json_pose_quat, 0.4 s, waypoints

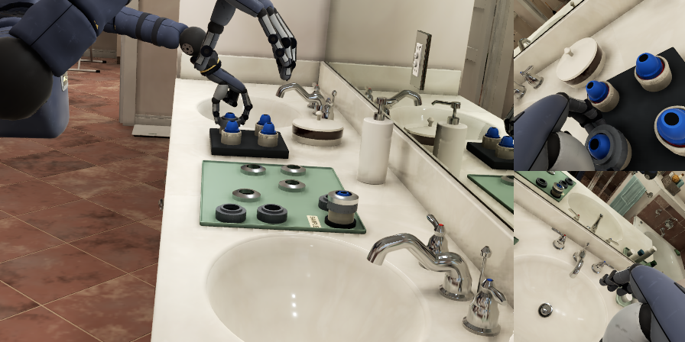R 391 -419 335, 0 0 -100, 98 -20 0, 96, tips 15 -12 123, 21 106 124, 4 106 125, -13 107 122, -28 104 102. L 522 409 63, -1 0 -100, -99 -16 0, 49, tips 17 -14 125, 24 -78 125, 5 -78 125, -10 -43 56, -22 -41 51. Base. Camera 202 -1426 497, 21 93 -29, 98 -19 8
{"right": {"position": [0.391, -0.419, 0.335], "rotation": [0.002, -0.774, -0.634, 0.001], "gripper": 0.096, "thumb": [0.015, -0.012, 0.123], "index": [0.021, 0.106, 0.124], "middle": [0.004, 0.106, 0.125], "ring": [-0.013, 0.107, 0.122], "little": [-0.028, 0.104, 0.102]}, "left": {"position": [0.522, 0.409, 0.063], "rotation": [0.001, 0.760, -0.650, -0.002], "gripper": 0.049, "thumb": [0.017, -0.014, 0.125], "index": [0.024, -0.078, 0.125], "middle": [0.005, -0.078, 0.125], "ring": [-0.010, -0.043, 0.056], "little": [-0.022, -0.041, 0.051]}, "base": [0.000, 0.000, 0.000]}

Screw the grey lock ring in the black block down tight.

{"left": {"position": [0.522, 0.408, 0.062], "rotation": [-0.001, 0.685, -0.729, -0.001], "gripper": 0.034, "thumb": [0.015, -0.043, 0.119], "index": [0.022, -0.064, 0.123], "middle": [0.006, -0.064, 0.121], "little": [-0.021, -0.041, 0.052]}}
